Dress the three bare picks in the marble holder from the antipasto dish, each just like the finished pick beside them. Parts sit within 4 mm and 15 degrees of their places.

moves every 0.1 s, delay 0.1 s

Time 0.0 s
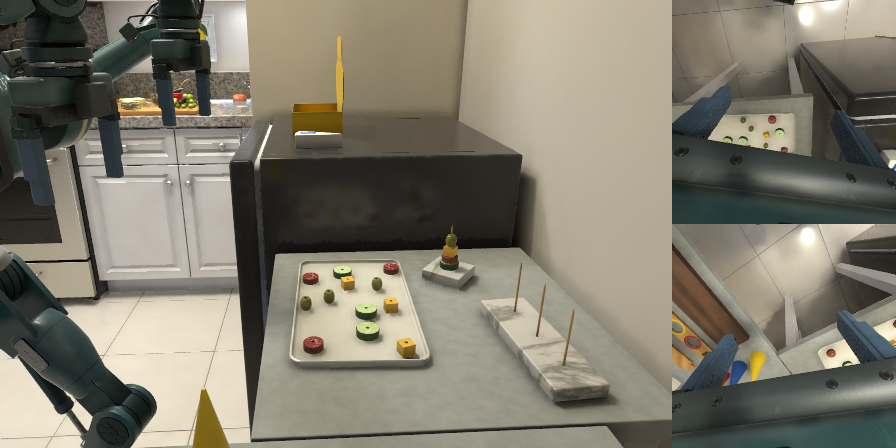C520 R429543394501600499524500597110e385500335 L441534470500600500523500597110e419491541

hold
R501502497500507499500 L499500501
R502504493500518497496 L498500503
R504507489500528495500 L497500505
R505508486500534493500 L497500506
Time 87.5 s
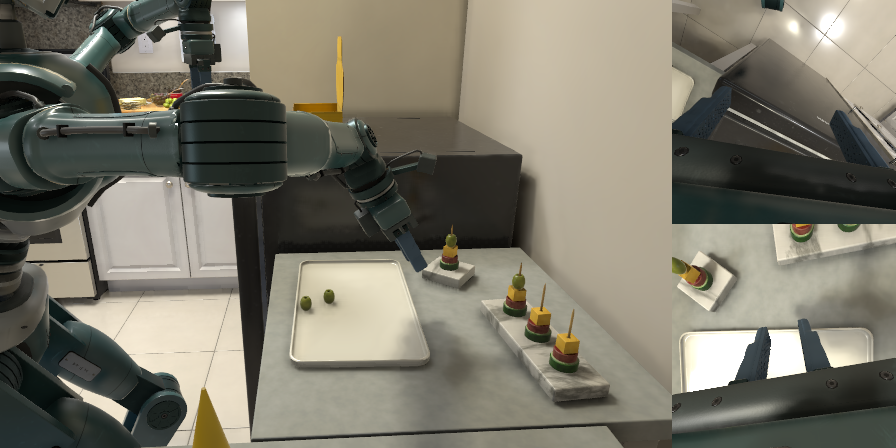C520 R535583429549586510520500402031e485521354 L434534523500600500459500591110e374496565

R454510516500497500500e502499503
R455512516500497500500
R459513514500497501500
R463515513
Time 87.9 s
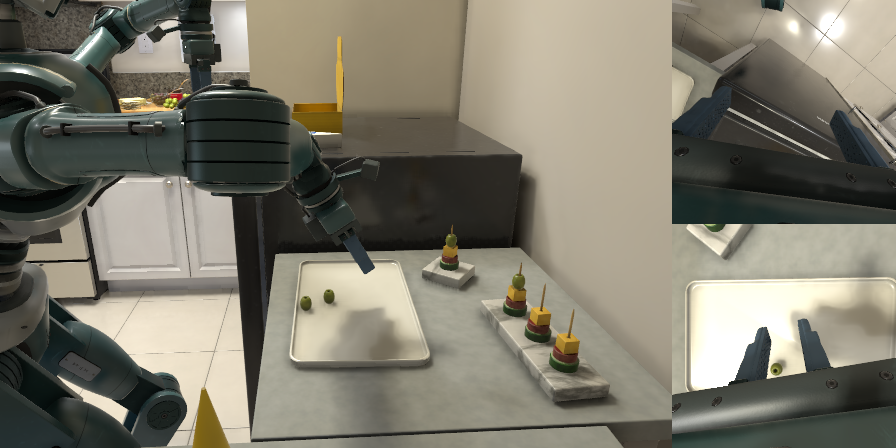C520 R515587435549586512525500403031e485521355 L434534523500600500459500591110e374496565

R473514509500499501500
R481512507500499500500
R490507503
hold
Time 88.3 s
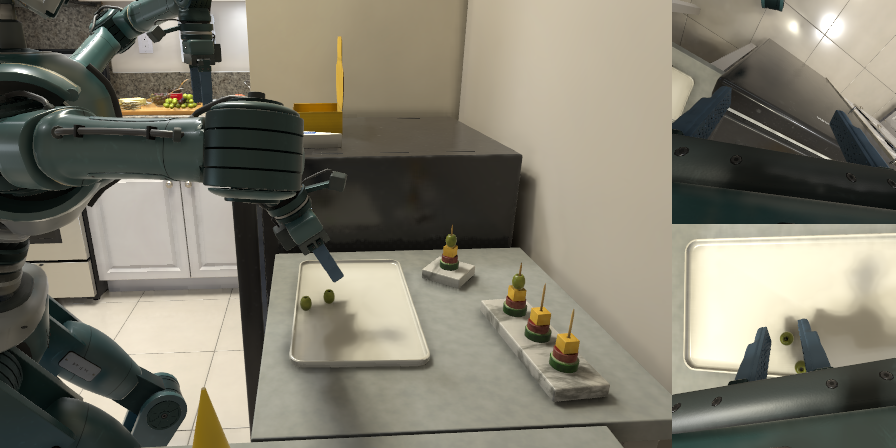C520 R505593438548586513527500404031e488524359 L434534523500600500459500591110e374496565

R500500500
hold
R500501500500500500497
R500508501
R500516501500500501497
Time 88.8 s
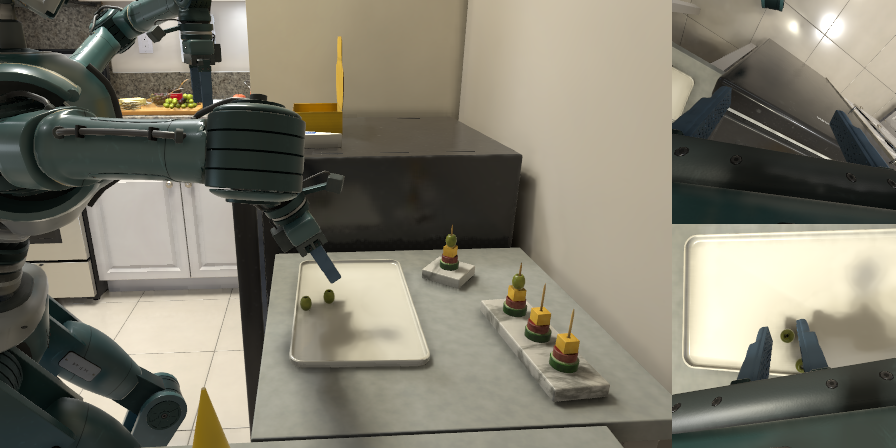C520 R505593438548586513527500404028e488525360 L434534523500600500459500591110e374496565

R500521500
R500521500e503508505
R500516500e502505505
R500510500
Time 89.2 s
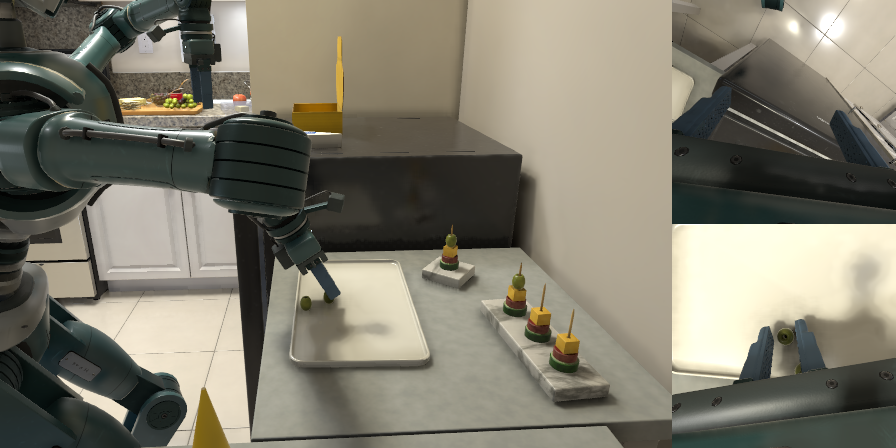C520 R505602439548587513527500404025e489528362 L434534523500600500459500591110e374496565

R499506500
hold
R500500500
R501499500500500499497
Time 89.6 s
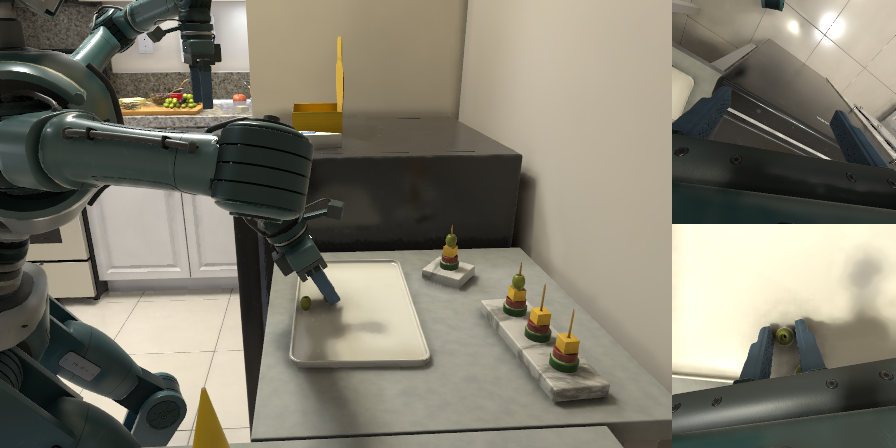C520 R504604439548587513527500404025e489530362 L434534523500600500459500591110e374496565

hold
R500500500
R499500500500500501497
hold
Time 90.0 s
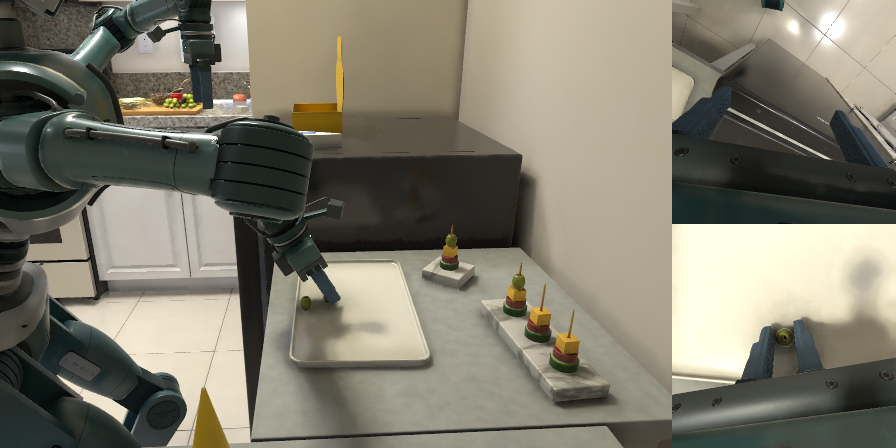C520 R505604439548587513527500404020e489530362 L434534523500600500459500591110e374496565

R500500500500500500497
hold
hold
R500499500
R501491499
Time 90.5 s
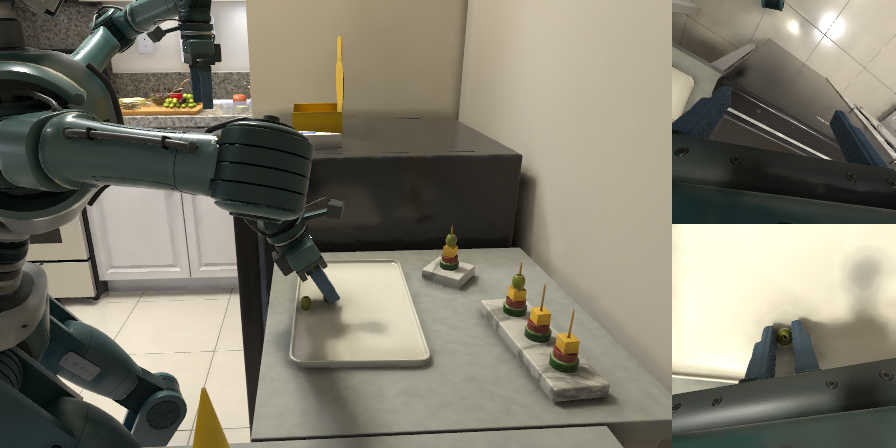C520 R505604439548587513527500404018e489530362 L434534523500600500459500591110e374496565

R503482498
R508473496
R514467493
R522466487500501500500e490481482
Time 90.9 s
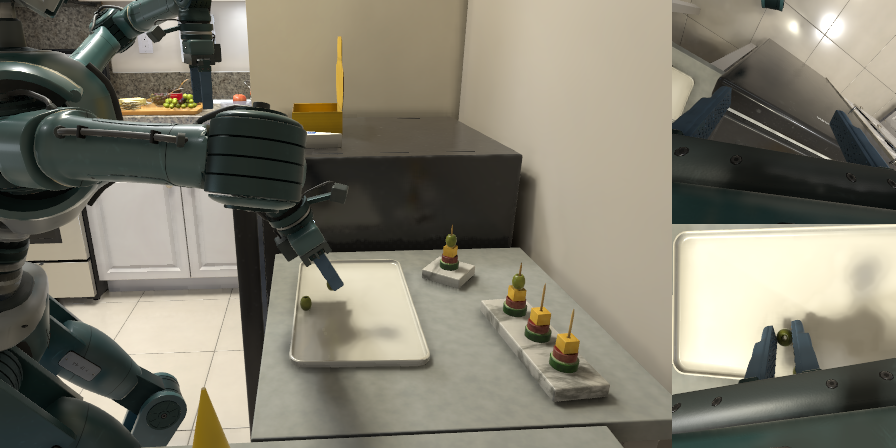C520 R507595437548587513527500404018e488526360 L434534523500600500459500591110e374496565

R529468482500502500500
R535473478500503500500
R538478476500503500500
R540482474500503500500
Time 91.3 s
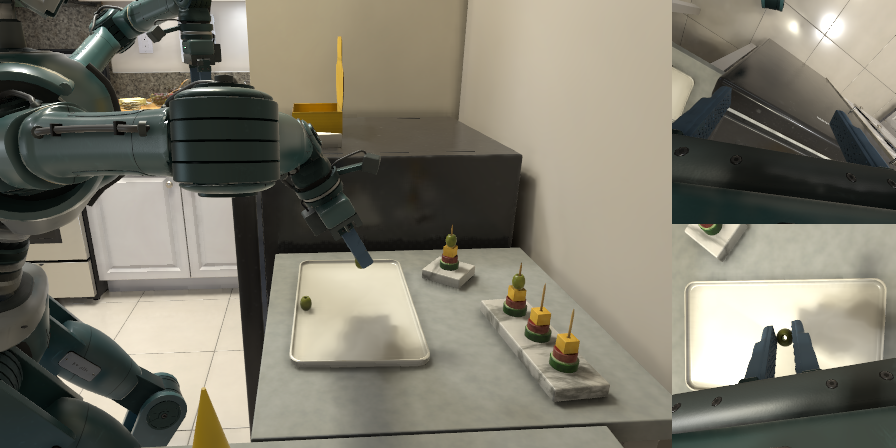C520 R520582430548587512524500403018e483520352 L434534523500600500459500591110e374496565

R541486474500503500500
R542489473499503499500
R542491474499503499500
R543493474500503500500e499497499
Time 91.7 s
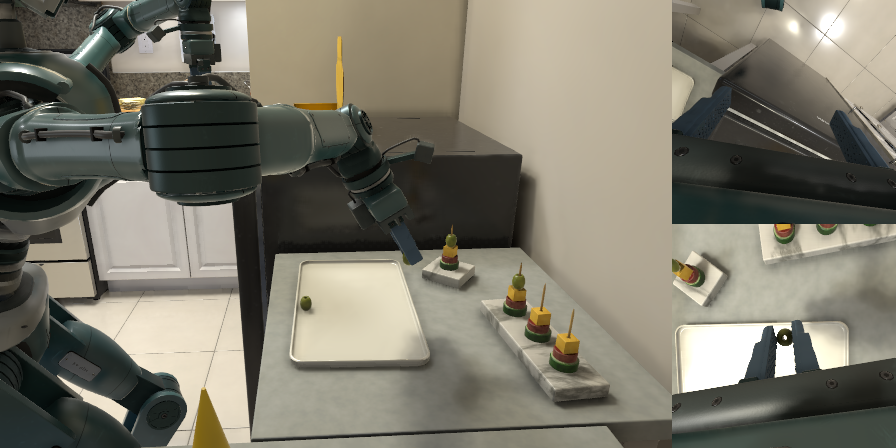C520 R537577419549587509520500402018e480520346 L434534523500600500459500591110e374496565

R543495475500503500500
R545496476500503499500
R544497478500503499500
R541499482
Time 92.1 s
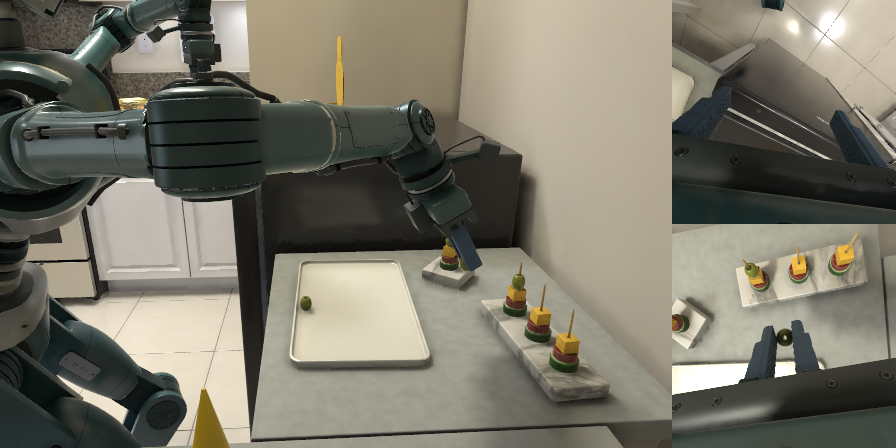C520 R556574409549587507515500401018e481520347 L434534523500600500459500591110e374496565

R537500488
R529501494500501500500
R521500498
R511500500
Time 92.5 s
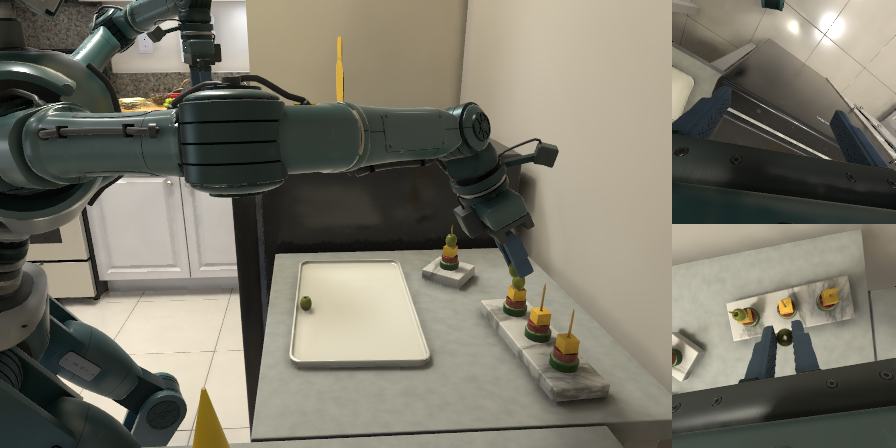C520 R570574404549587507514500401018e485521354 L434534523500600500459500591110e374496565

hold
hold
hold
hold
R509500501
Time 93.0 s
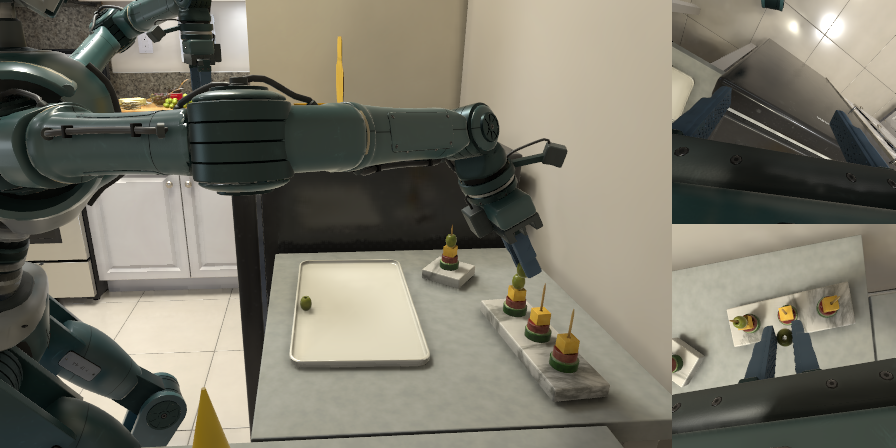C520 R572574404549587507514500401018e486521356 L434534523500600500459500591110e374496565

R518501502500500499500
R519502503
R516503502
R510503501
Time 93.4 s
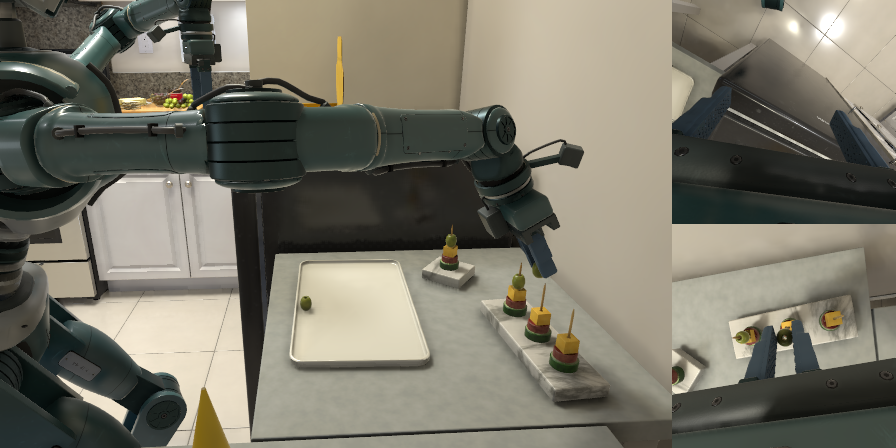C520 R579575405550587507514500401018e488522361 L434534523500600500459500591110e374496565

R505504501
R502507500
R500510500
R500515500
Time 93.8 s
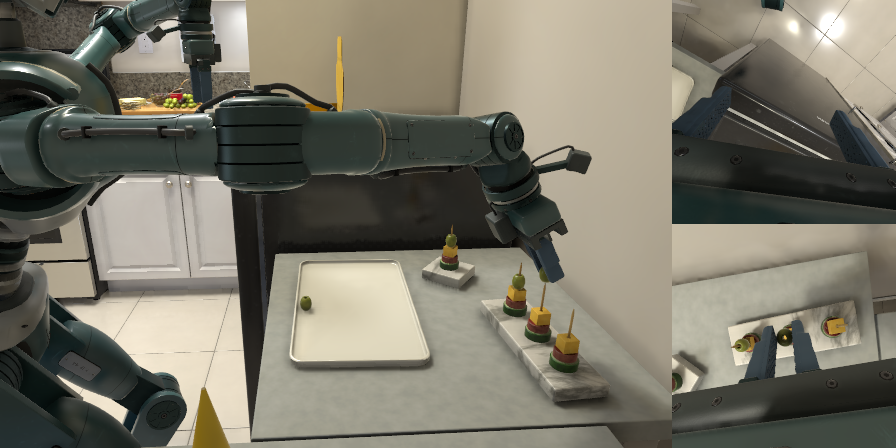C520 R581577405550587507514500401018e489523364 L434534523500600500459500591110e374496565

R500519500
R500521500
R500519500
R500514500
